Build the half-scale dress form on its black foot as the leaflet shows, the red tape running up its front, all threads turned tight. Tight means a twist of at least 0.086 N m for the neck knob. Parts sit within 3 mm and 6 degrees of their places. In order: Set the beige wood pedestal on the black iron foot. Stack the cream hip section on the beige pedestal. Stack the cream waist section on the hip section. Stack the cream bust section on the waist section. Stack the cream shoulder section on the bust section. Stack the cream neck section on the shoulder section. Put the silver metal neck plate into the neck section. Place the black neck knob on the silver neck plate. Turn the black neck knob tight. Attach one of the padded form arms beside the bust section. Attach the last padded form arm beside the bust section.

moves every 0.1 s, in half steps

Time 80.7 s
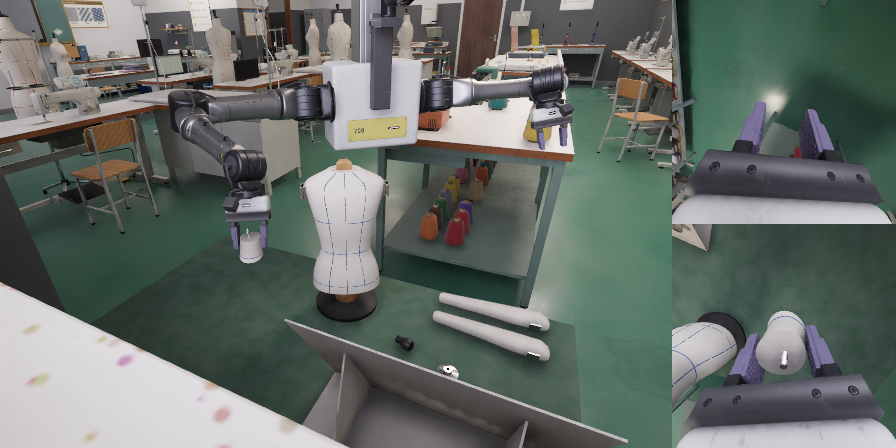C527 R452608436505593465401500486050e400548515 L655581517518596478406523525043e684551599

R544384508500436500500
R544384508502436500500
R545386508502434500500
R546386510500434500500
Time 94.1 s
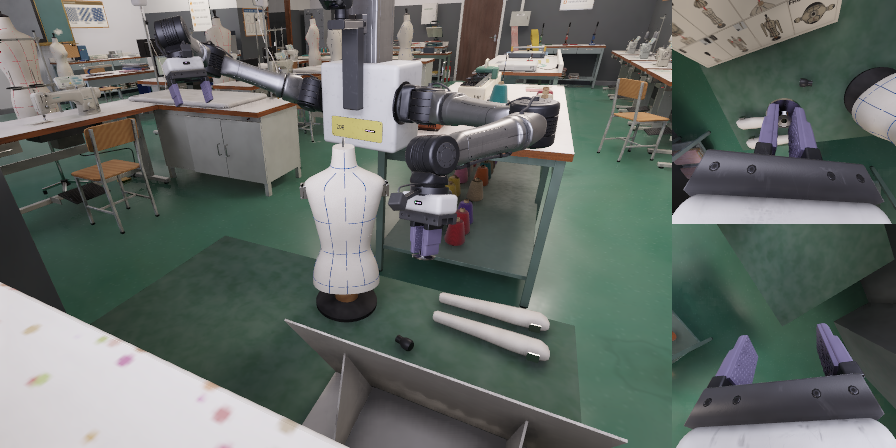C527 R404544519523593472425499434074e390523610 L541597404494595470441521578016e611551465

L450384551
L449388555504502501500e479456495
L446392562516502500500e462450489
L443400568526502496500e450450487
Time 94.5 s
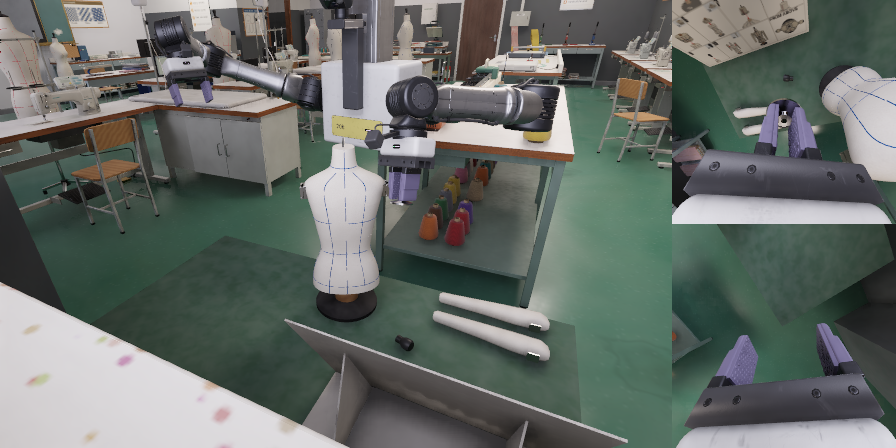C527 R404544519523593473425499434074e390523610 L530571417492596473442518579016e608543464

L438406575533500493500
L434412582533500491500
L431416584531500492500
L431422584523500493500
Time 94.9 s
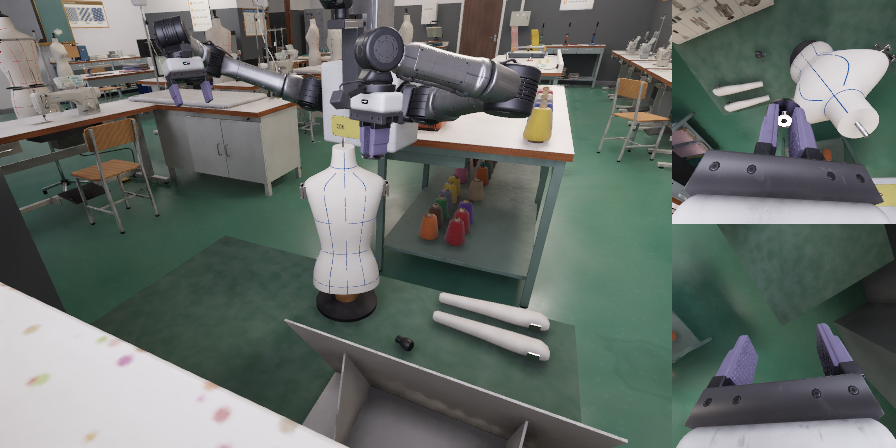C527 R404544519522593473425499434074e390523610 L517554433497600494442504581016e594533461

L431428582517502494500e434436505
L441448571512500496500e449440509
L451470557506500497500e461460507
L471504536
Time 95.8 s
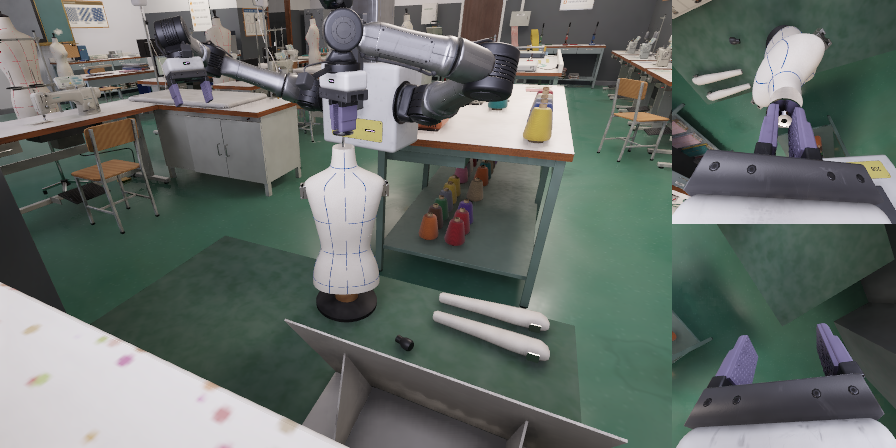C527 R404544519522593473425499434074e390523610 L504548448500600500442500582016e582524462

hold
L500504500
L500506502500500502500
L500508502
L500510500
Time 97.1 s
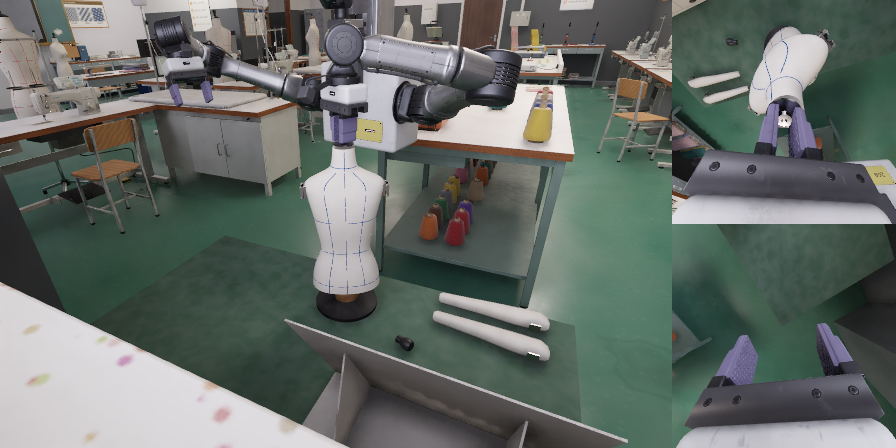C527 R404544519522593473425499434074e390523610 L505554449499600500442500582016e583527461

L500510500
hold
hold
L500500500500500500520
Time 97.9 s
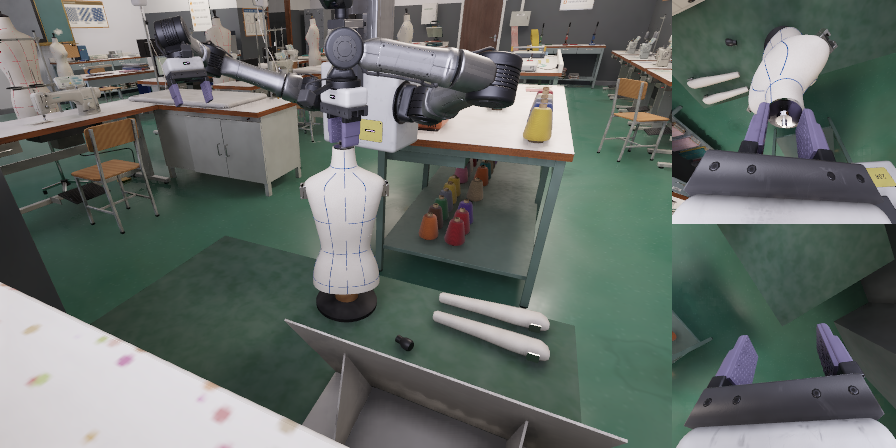C527 R404544519523593473425499434074e390523610 L505555449499600500442500582035e584527461

hold
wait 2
L500480500
L502462500
L514458496500498500500
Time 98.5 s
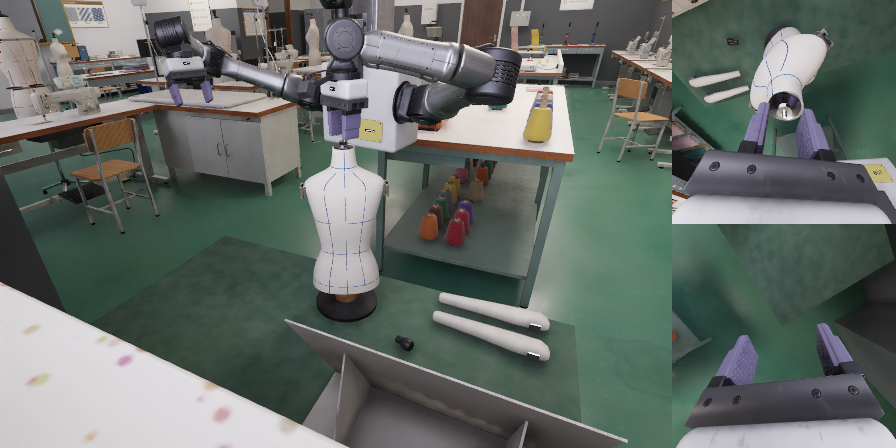C527 R404544519522593473425499434074e390523610 L505550448499600500442500582036e583526461

L533470493500492498500
L567492485498482498500
L594512479494472501508
L611528473488464504500e608528522
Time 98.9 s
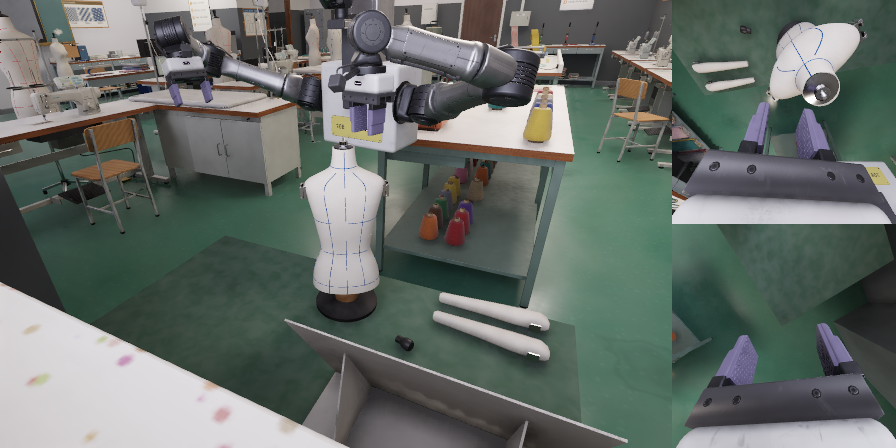C527 R404544519523593472425499434074e390523610 L519550445499600497431502572036e593527463

L613534472484460504500
L609540471483458506500
L599544470481460509500
L579552469481462509500
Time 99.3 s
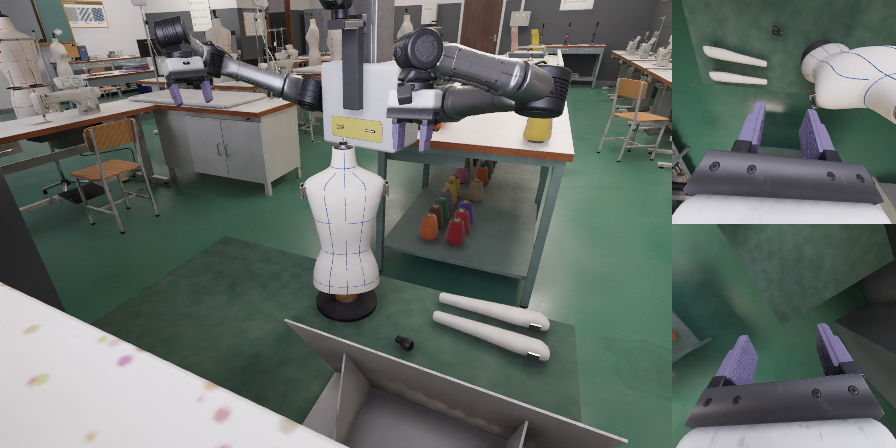C527 R404544519523593472425499434074e390523610 L541558439497599483413505549044e615535469

L556560468483464508500
L532572465485464510500
L515582464486464512500
L499594460490460515500
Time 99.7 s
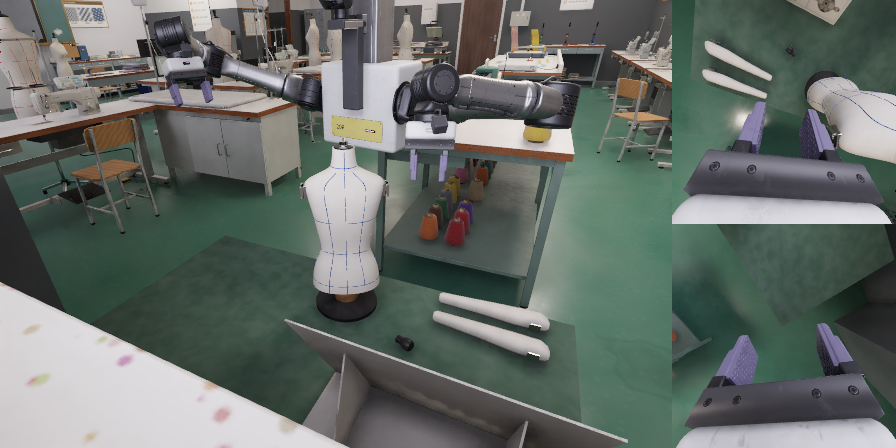C527 R404544519523593473425499434074e390523610 L547573432495596472403502525044e624544473

L486606459494456517500e499522496
L480612458500452516500e482514486
L480612458506452511500
L482612458511452507500
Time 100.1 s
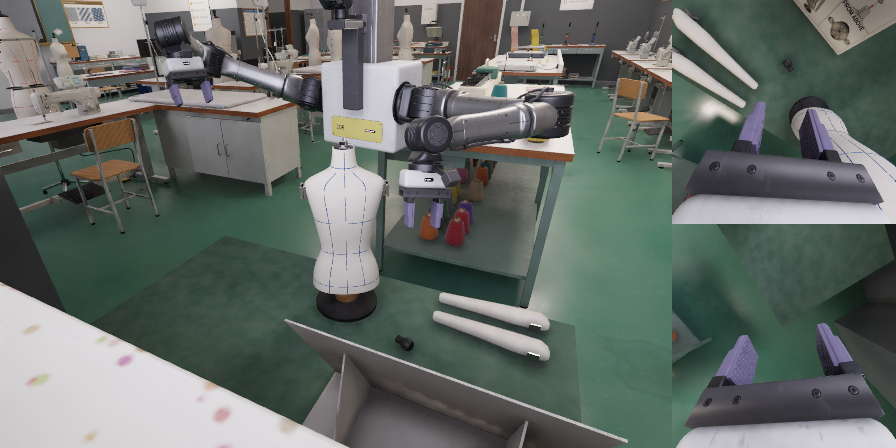C527 R404544519522594473425499434074e390523610 L544593424495596471400493495044e621548471

L480614460516452502500
L481614462518450500500
L481614462516452496500
L482616460513454494500
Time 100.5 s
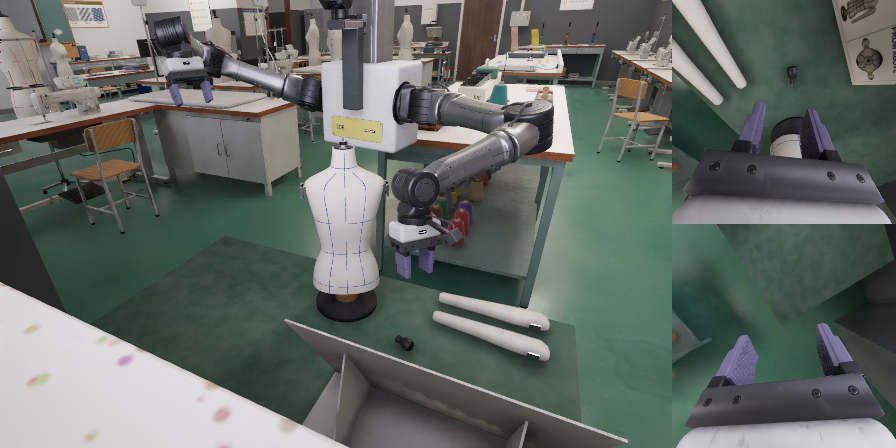C527 R404544519522594473425499434074e390523610 L540620415505598483410497457044e608553464

L482616460509456495500e419536471
L483616464503460495500
L485608468500464498500
L491590479498476498500
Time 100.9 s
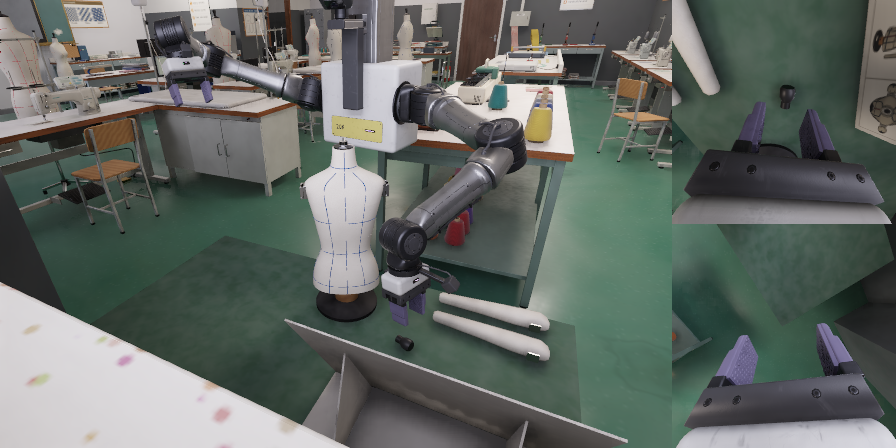C527 R404544519522594473425499434074e390523610 L537643408511599489425501434044e593562459

L496562488498486500500
L497532494
hold
hold
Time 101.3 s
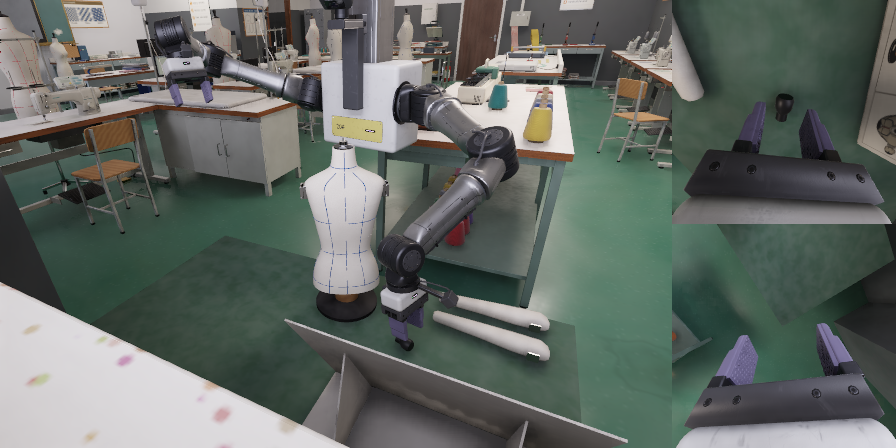C527 R404544519522593473425499434074e390523610 L537649407512599488427500432044e589567458

hold
L500510498
L502524498500502500500
L502538498
L502546498500502500500
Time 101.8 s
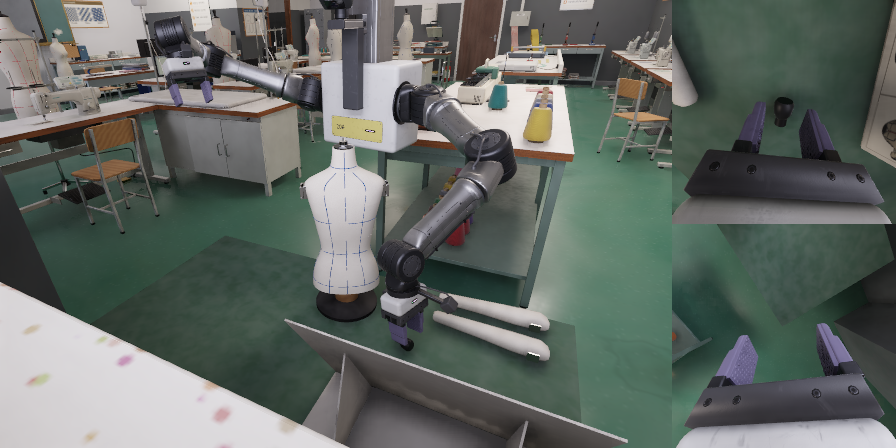C527 R404544519522593473425499434074e390523610 L537653407512599488426500432044e587569458

L502542498
L502532498
L502516498
hold
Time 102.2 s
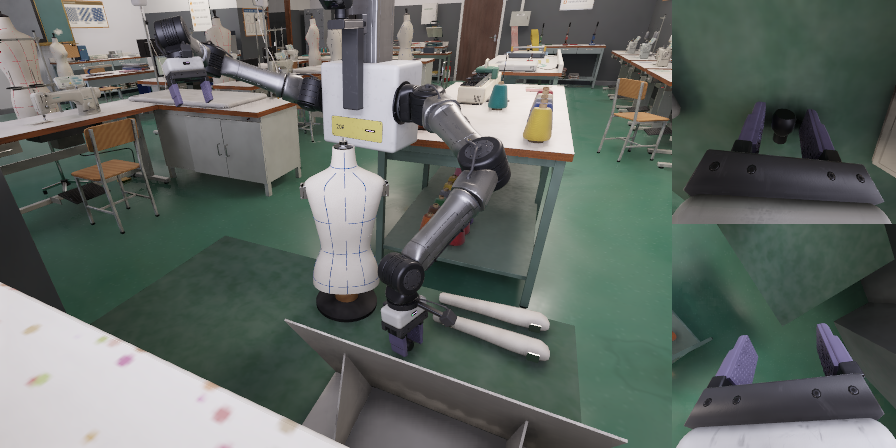C527 R404544519522593473425499434074e390523610 L537660406511599488426500433044e585573459

L500500500
L500500500500500500460
L500500500500500500460
L500500500500500500460
hold
L500500500500500500460
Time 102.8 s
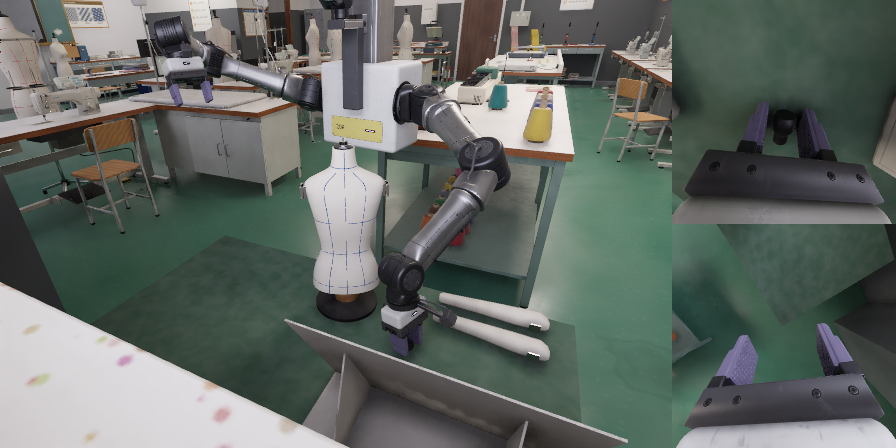C527 R404544519522593473425499434074e390523610 L537660406511599488426500433033e585573459

L500500500500500500467
hold
hold
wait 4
L498480502
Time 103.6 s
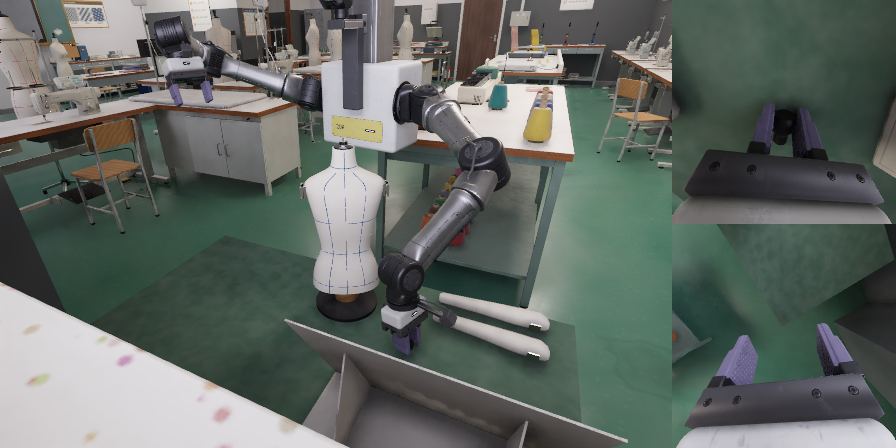C527 R404544519522593473425499434074e390523610 L537660406511599488426500433025e585573459

L496458503500504500500
L493428507503518504500
L489410512507536509500e545450504
L484394518508550515500e553446507
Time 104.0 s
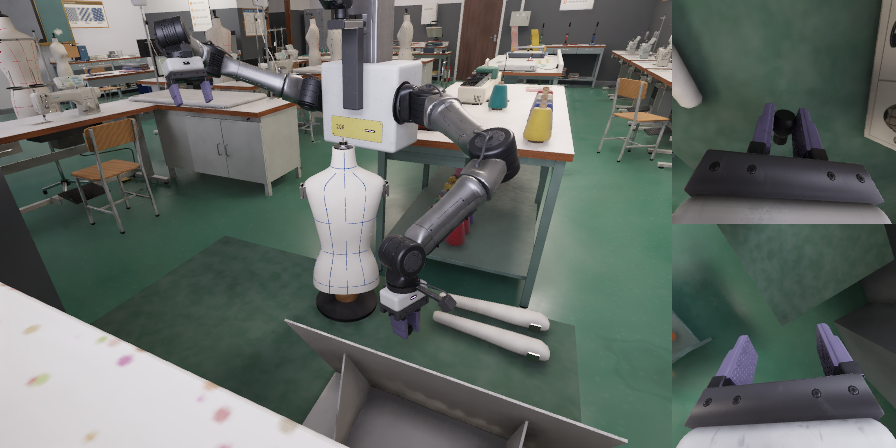C527 R404544519522593472425499434074e390523610 L536650407509599488421500439025e591566459

L481390521509558521500e556454511
L479390523508562527500e554462513
L479392523506564531500
L479396521503564536500
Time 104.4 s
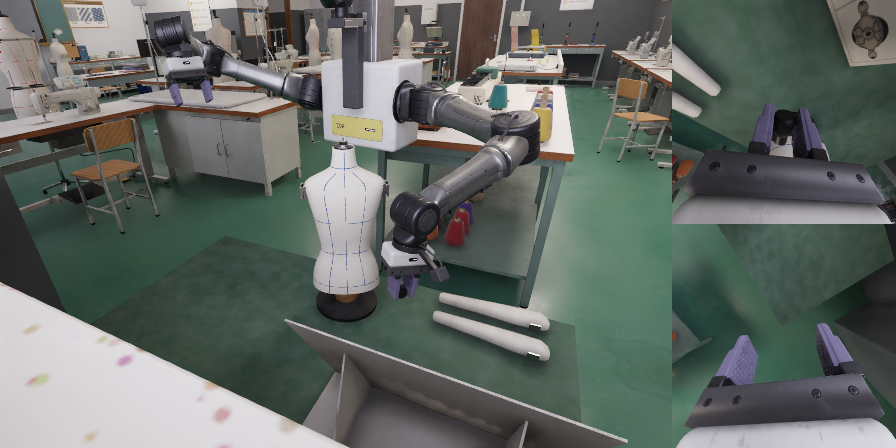C527 R404544519523593472425499434074e390522610 L532624412486599495403485481025e602557461

L479402521501564540500
L478404519496560547500
L478406519493558551500
L480408519489554556500
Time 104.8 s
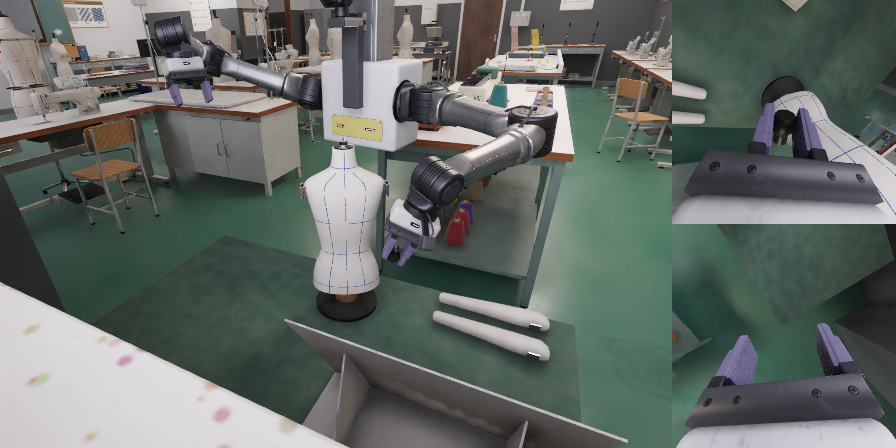C527 R404544519523593472425499434074e390522610 L528607416460591504410460518025e612556465

L481408521488552558500
L482410519484548561500
L480410519480544563500
L482410517476540564500
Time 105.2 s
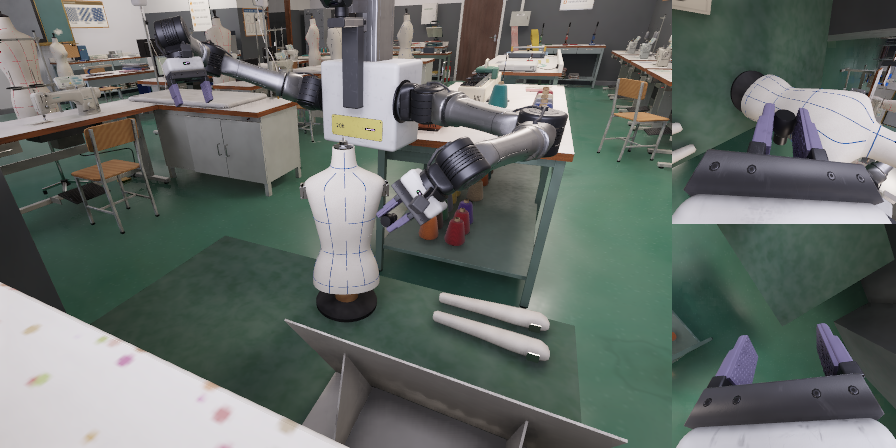C527 R404544519523593472425499434074e390522610 L524586421426565517451431553025e618557468

L482406519472536564500
L484404518469530565500
L485402520464526563500
L483398521460522562500
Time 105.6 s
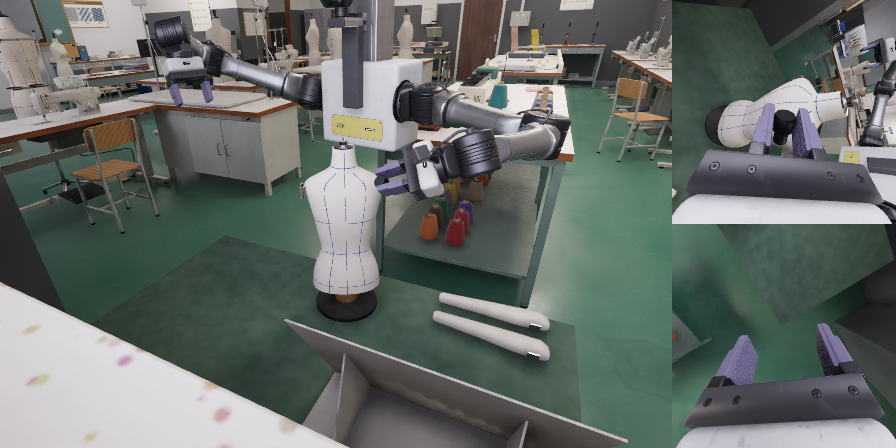C527 R404544519523593472425499434074e390522610 L520566424409532525498434575025e620560470

L481396523458518558500e500504500
L478402529459514552500e498500498
L473414540460508548500e498504498
L463434554461504542500e498506498
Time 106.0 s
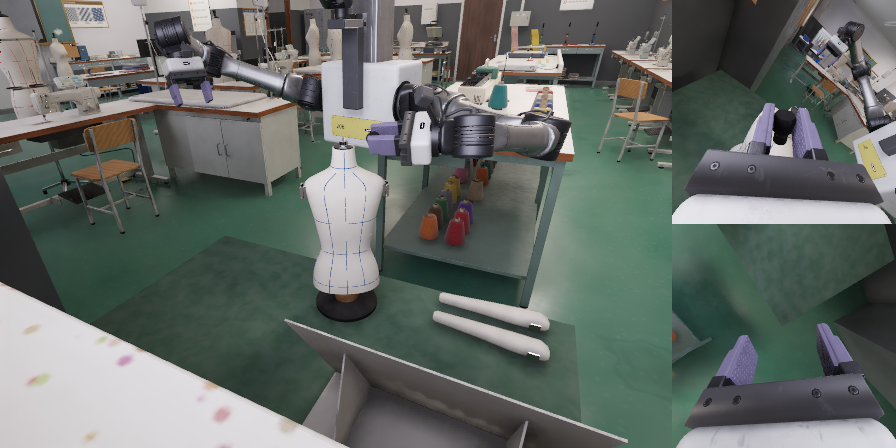C527 R404544519522593473425499434074e390523610 L516546430405504530526463589025e620560470

L456456565463502537500
L451478571464500533500
L449498572468500529500
L459514556478500519500
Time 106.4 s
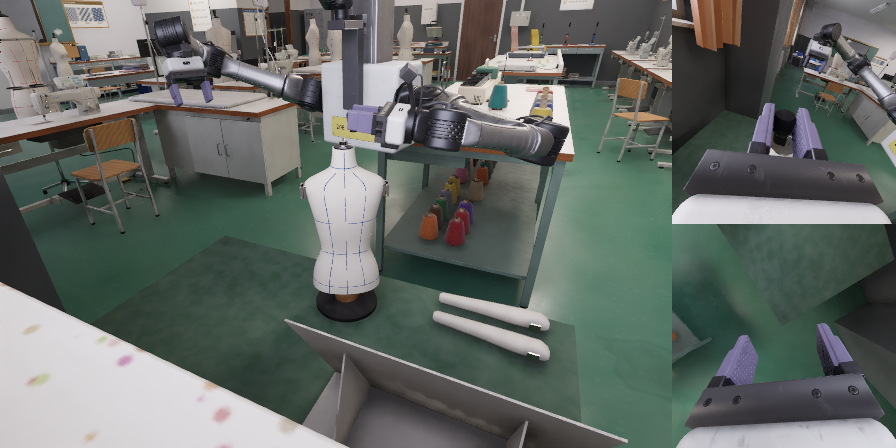C527 R404544519523593473425499434074e390523610 L506540444406489531532494595025e619564469

L475520536489500510500
L490514515
L499506504
L502502500500500500500
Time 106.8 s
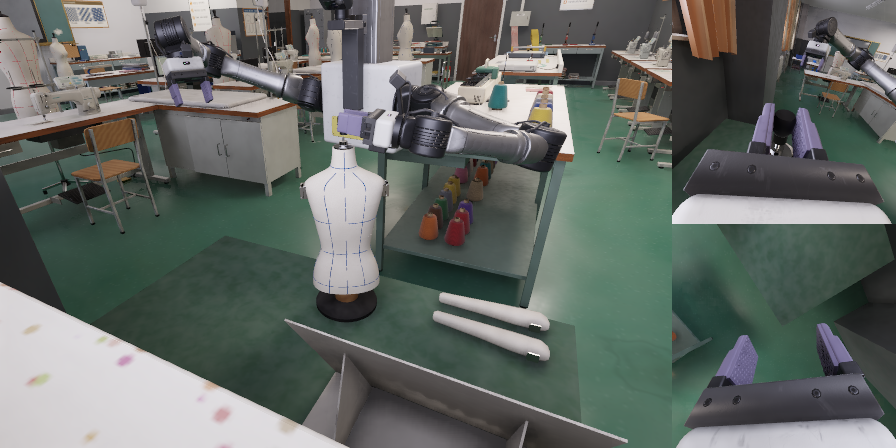C527 R404544519523593473425499434074e390523610 L503543449406486531532500595025e619566469

hold
L500500500
hold
hold
L498502498
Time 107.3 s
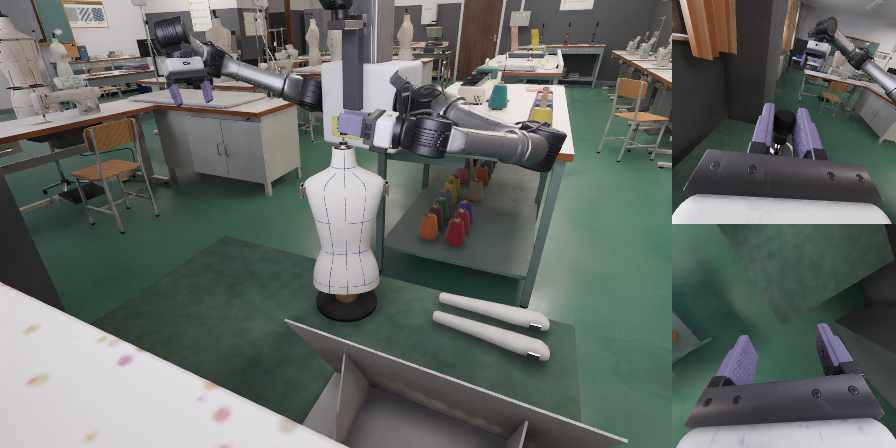C527 R404544519523593473425499434074e390523610 L503543449406486531532500595025e619566469

L498506498
L500512500
L500512500
L500510500
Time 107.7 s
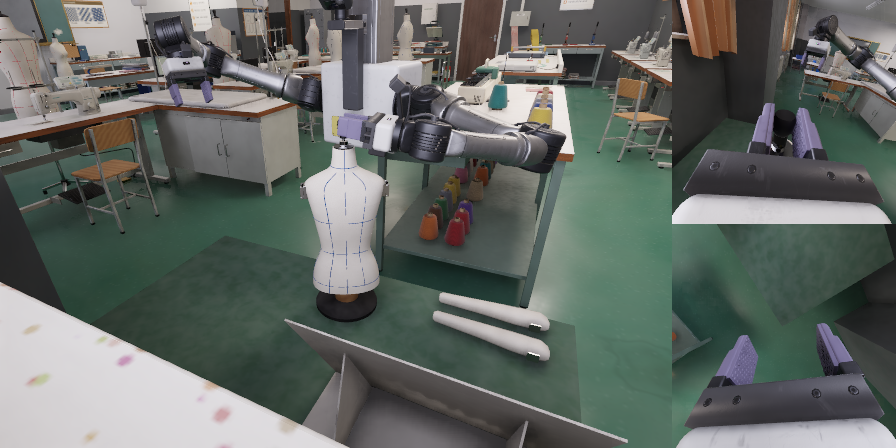C527 R404544519523593473425499434074e390523610 L503545449406486531532500595025e619567470

L500508500
hold
hold
L500502500500500500520
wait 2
